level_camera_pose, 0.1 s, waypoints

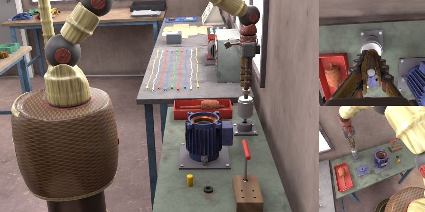R 328 578 1569, -1 100 0, -9 0 -100, 13. Base. Camera 796, -2 39 92, 100 5 0
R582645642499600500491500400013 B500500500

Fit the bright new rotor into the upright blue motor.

R582637642500600500492500400000 B501500500
